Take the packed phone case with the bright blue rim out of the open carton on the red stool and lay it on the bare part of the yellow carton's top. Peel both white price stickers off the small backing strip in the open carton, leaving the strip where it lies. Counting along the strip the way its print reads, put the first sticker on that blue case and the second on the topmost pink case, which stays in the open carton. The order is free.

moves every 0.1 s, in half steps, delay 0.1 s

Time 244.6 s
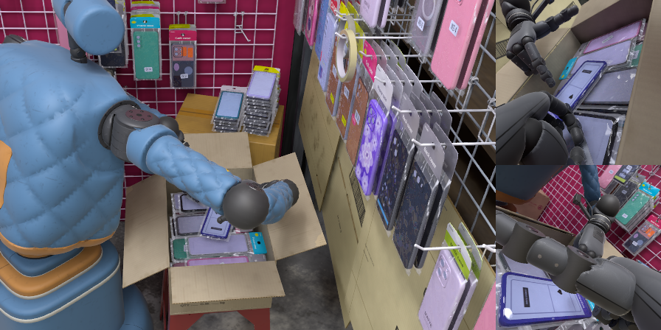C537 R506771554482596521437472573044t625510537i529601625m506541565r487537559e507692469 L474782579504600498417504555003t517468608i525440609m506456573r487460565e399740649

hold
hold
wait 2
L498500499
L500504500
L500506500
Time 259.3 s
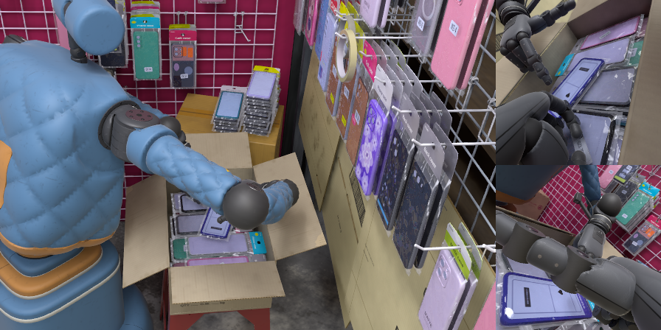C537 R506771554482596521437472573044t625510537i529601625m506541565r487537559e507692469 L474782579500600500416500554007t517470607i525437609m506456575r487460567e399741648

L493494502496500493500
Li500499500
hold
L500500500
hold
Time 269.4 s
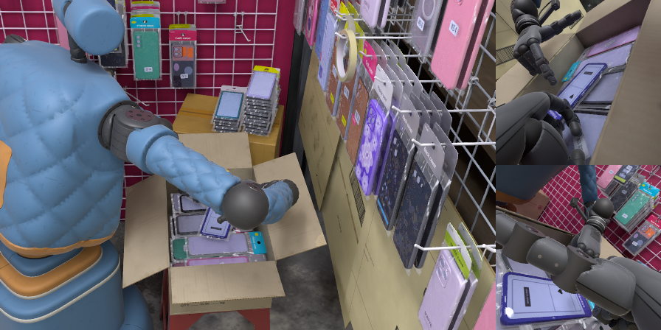C537 R506771554482596521437472573044t625510537i529601625m506541565r487537559e507692469 L473783580510599493417512554006t518468606i526435608m506456569r487459562e393744651

L498504501501500498500
hold
hold
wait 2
L498498499
hold
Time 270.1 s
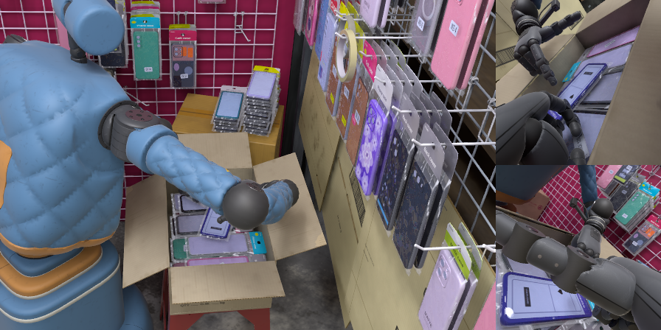C537 R506771554482596521437472573044t625510537i529601625m506541565r487537559e507692469 L473783580511599493417513554005t518467605i526436608m506456569r487459562e392744651

hold
Li500501500
hold
hold
Lt500500501
hold
hold
Li500501500
Lt500500501
hold
Lt500499501
hold
hold
Li500501500
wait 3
Lt499499500
hold
Li500501500
hold
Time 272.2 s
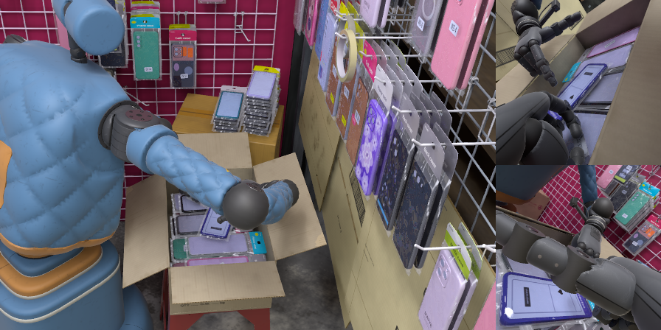C537 R506771554482596521437472573044t625510537i529601625m506541565r487537559e507692469 L473783580511599493417513554001t518465606i525438608m506456569r487459562e393744651

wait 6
Lt500500501
hold
hold
Li500501500
hold
hold
Lt500499500
hold
hold
hold
hold
Li500501500
hold
hold
hold
hold
hold
Lt500500501
hold
hold
Lt500500501
hold
Li500501500
hold
hold
Lt500499500
hold
hold
hold
Lt500500501
hold
hold
Li500501500
hold
hold
Lt500500501
hold
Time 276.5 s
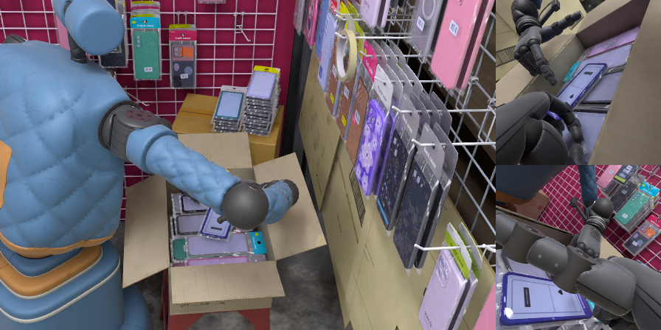C537 R506771554482596521437472573044t625510537i529601625m506541565r487537559e507692469 L473783580511599493417513554000t518461606i525443608m506456569r487459562e392744651

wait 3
L498494499
L498490499
L500490500t500499500i500501500
hold
L498496499t500499501i500501501m500500506r500500505
Lt500497501i500504501
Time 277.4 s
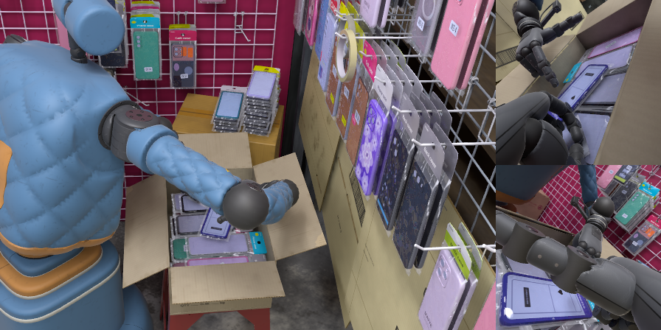C537 R506771554482596521437472573044t625510537i529601625m506541565r487537559e507692469 L473782580511599493417513554000t518461607i525444608m506456569r487459562e393744651

Lt499506501i500497501
L503498497503500505500t500512500i501491500
L508498492506500510500t499517501i501486500
L506498493506500508500t500512501
L501498498505498505500t500507500
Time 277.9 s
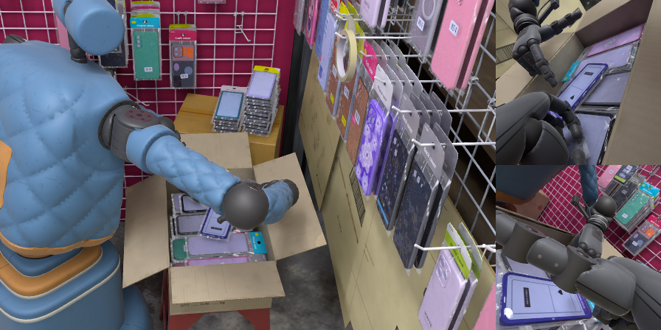C537 R506771554482596521437472573044t625510537i529601625m506541565r487537559e507692469 L474782579507600495416509554007t517470608i525437609m506456575r487459567e396742650

L498498499503498505500t500502499
hold
hold
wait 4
L502500501
hold
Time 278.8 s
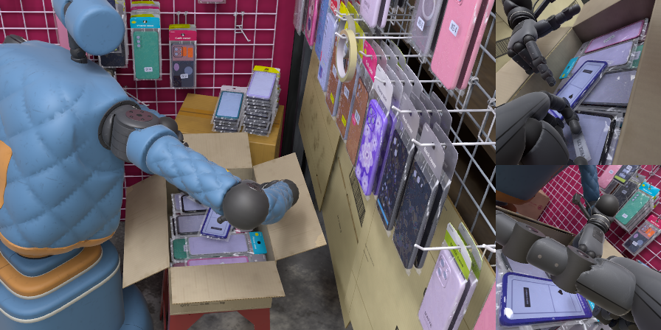C537 R506771554482596521437472573044t625510537i529601625m506541565r487537559e507692469 L474782579503600497416504553016t517476608i526431609m506456575r487459567e398742649

L501502498
L500506500
hold
hold
hold
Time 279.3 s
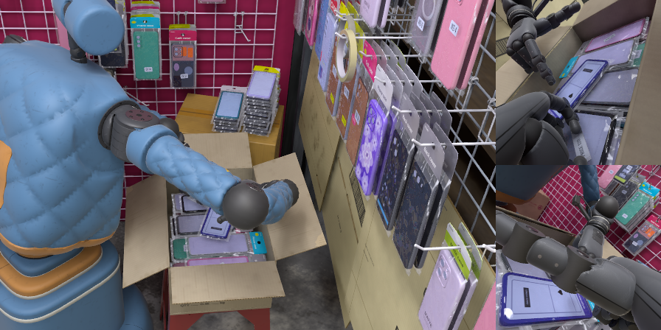C537 R506771554482596521437472573044t625510537i529601625m506541565r487537559e507692469 L475783579504600497416505553016t517476607i526431609m506456575r487459567e398742648

L498502499502500501500t500501501
L498504499503500503500
L498504499503500505500t500501502
L498504499503500505500
L498504499503500503500
L496506501
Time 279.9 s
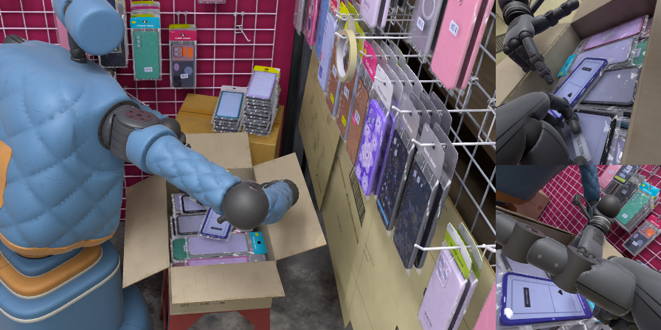C537 R506771554482596521437472573044t625510537i529601625m506541565r487537559e507692469 L475783579501600499416501554016t517476607i526432609m506456575r487459567e400741647

L496508501
L496510501i500499500
L496510501501500502500
Li500499501
hold
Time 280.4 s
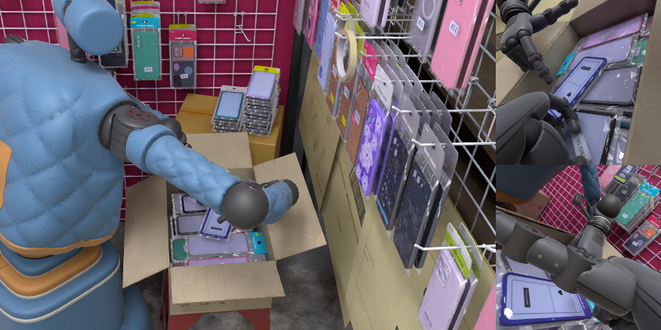C537 R506771554482596521437472573044t625510537i529601625m506541565r487537559e507692469 L475783579500600500416500554016t517476607i526431608m506456575r487459567e400741647

L496508501500500500500
Lt500498501i500502501
Lt500496501i500504501
hold
L496510501500500500500i500505500
Lt500498500i500505500
hold
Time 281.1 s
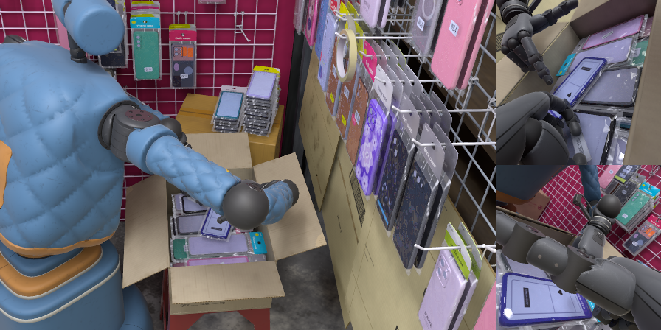C537 R506771554482596521437472573044t625510537i529601625m506541565r487537559e507692469 L475783579500600499416500554010t518472607i526435609m506456575r487459567e400741647

L495510503500500500500t500498500i500505500
Lt500498501i500504500
Li500504500
L495508503502500499500t500498501i500504500
Lt500498501i500505500
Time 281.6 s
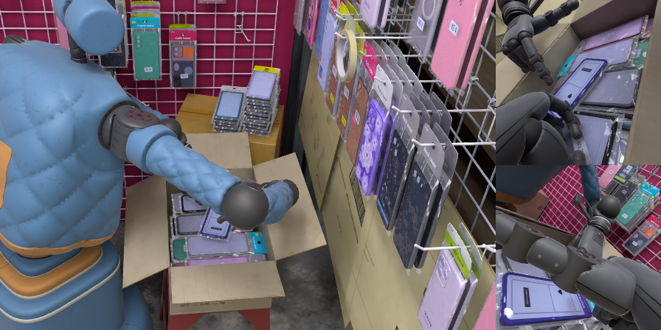C537 R506771554482596521437472573044t625510537i529601625m506541565r487537559e507692469 L475783578501600499416501554005t518469607i525439609m506456575r487459567e400741647

L495510505500500500500t499497501
Li499505500
Lt500497501
Lt500497501i500505500
L495510503500500500500i499505500
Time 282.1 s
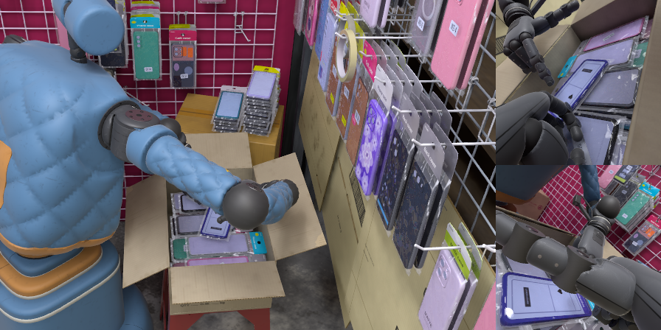C537 R506771554482596521437472573044t625510537i529601625m506541565r487537559e507692469 L475783579502600498416503554000t517466607i525443609m506456575r487459567e400741647

Lt500497501i500505500
Lt500497500i500506499
hold
L495510503501498498500t500497501
Li500502500
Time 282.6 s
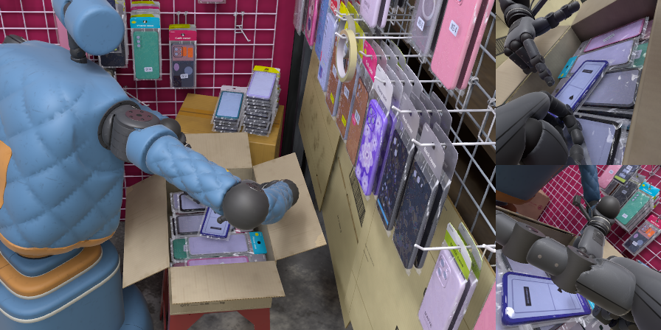C537 R506771554482596521437472573044t625510537i529601625m506541565r487537559e507692469 L476783578502600498416503554000t518462607i524447609m506456575r487459567e399741647

L495510503502500501500
Lt500497501
Lt500501500i500502499
Lt500500499i500503499m500500497r500500498
Lr500500497
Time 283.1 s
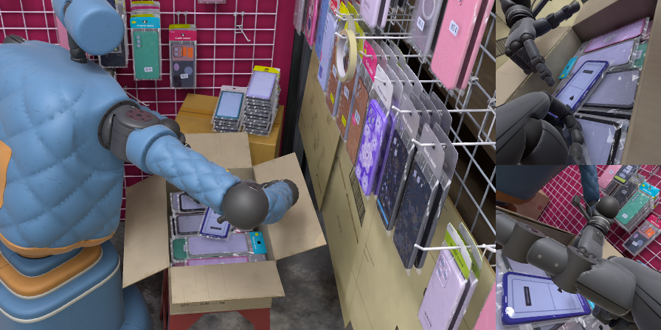C537 R506771554482596521437472573044t625510537i529601625m506541565r487537559e507692469 L476783578503600497416504554000t518460607i524448609m506456575r487459567e399742648

L498508501t500499500i500503499m500500497
L500506500m500500497r500500497
L502504499
L503504497
L503500497
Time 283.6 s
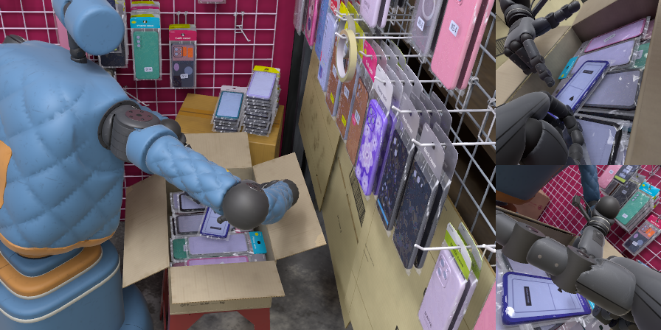C537 R506771554482596521437472573044t625510537i529601625m506541565r487537559e507692469 L476783578503600498416504554000t517461606i524449608m506456570r487459562e400742647

L500496500
L498492501
L498490499m500500499r500499499
L498490499
L498494499
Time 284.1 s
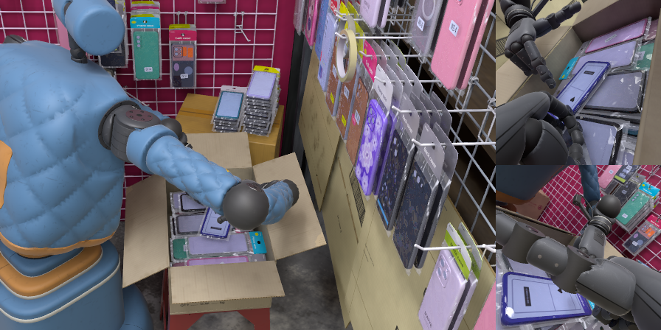C537 R506771554482596521437472573044t625510537i529601625m506541565r487537559e507692469 L477782578503600498416503554000t517460606i524449609m506456570r487459562e400741647

hold
hold
L488498505498502499500t500501500i500500499
L479498511499502498500t500507501i501493500m500500503r500501502
L483498510t500513502i502485500m500500505r500501505
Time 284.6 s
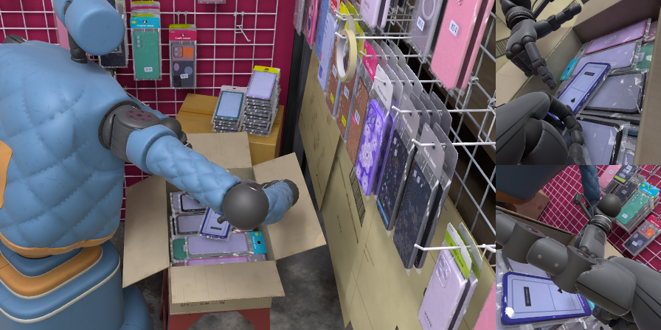C537 R506771554482596521437472573044t625510537i529601625m506541565r487537559e507692469 L476782578503600498416504554000t517460606i524449609m506456569r487458561e400741647

Lt500514501i502484500m500500505
L498500499t500512501i501486500m500500504r500500504
L498500499500502500500t500506500i501491500m500500502
Lt500502500i501494500
hold
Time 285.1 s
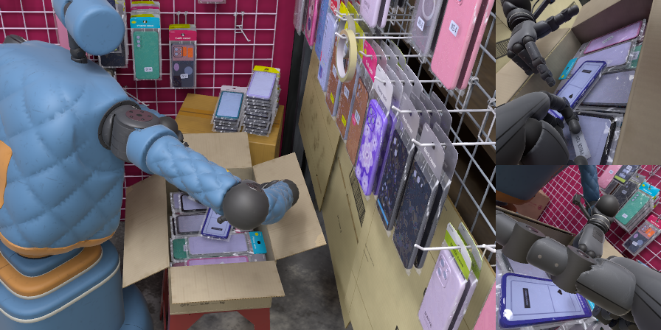C537 R506771554482596521437472573044t625510537i529601625m506541565r487537559e507692469 L474782579504600497417505555017t517476608i526430609m506456575r487459567e398742649

Li500499500
hold
Li500501501
Li500502501
Li500502501
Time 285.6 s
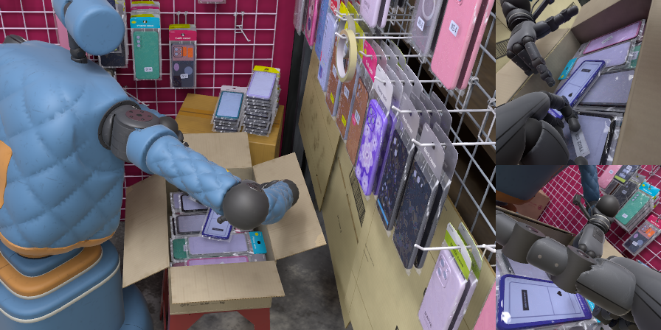C537 R506771554482596521437472573044t625510537i529601625m506541565r487537559e507692469 L474782579504600497417505555018t517476608i526428609m506456575r487459567e398742649

L498498499i500502500
Li500502500
Li500502500
hold
hold
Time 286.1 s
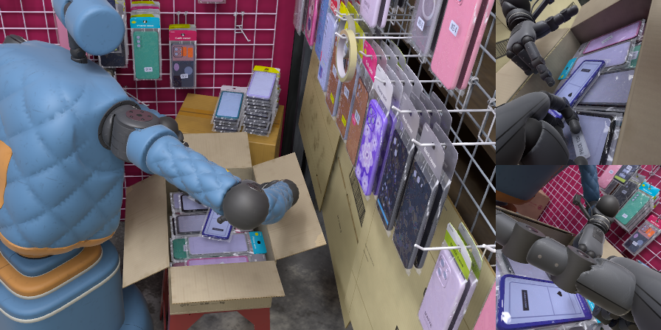C537 R506771554482596521437472573044t625510537i529601625m506541565r487537559e507692469 L474782579504600497417505555016t517476608i526431609m506456575r487459567e398742649

hold
L498496499501500502500t500498500i500504500
Lt500496500i500505500
L498498499501500502500t500496500
L498498499503500503500t500496500
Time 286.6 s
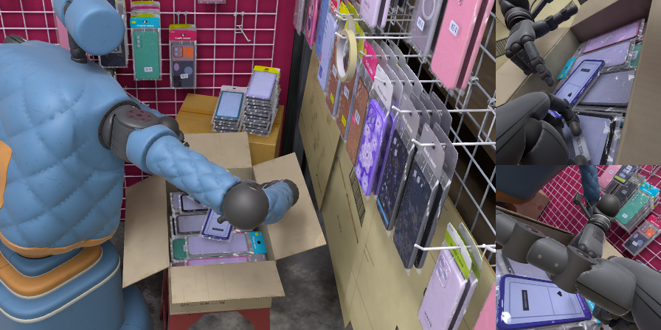C537 R506771554482596521437472573044t625510537i529601625m506541565r487537559e507692469 L474782579502600498417503555012t517474608i526435609m506456575r487459567e398741649

Li500501500
L498498499t500500499i500503498r500500499
Lt500494497i499509496m500500497r500500497
Lt501488495i499513493
Lt501491497i499509496m500500497r500500497
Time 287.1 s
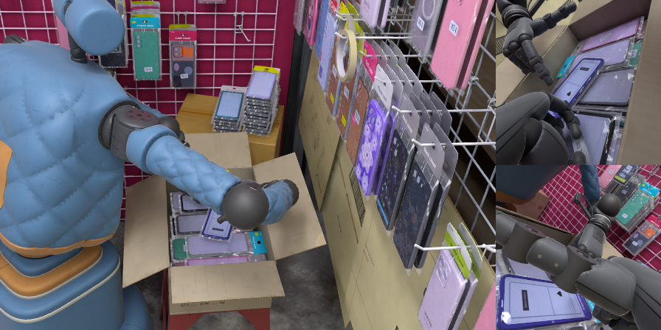C537 R506771554482596521437472573044t625510537i529601625m506541565r487537559e507692469 L474782579501600500417501555003t518469606i525442607m506456574r487459565e399741648

Lt501497500i500504500m500500497r500500497
Lt501501501i500501501m500500497r500500497
Lt500503502i500499501m500500497r500500497
L498496499t500500501i500502500m500500497r500500497
L498494501497500497500m500500497r500499498
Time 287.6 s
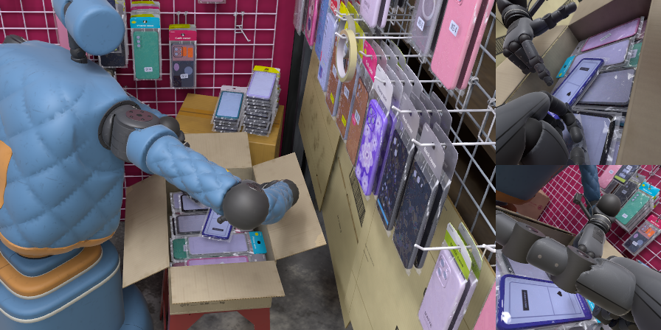C537 R506771554482596521437472573044t625510537i529601625m506541565r487537559e507692469 L474782579501600500417501555000t518466606i525444607m506456569r487459561e399741648

L498490501495500495500i500502500
L498490501493500494500
L496492501492500492500t499500500m500500501r500500501
L495494503490500489500t499500501i500500501m500500502r500500502
L495494503490500489500t499501501m500500503r500501503
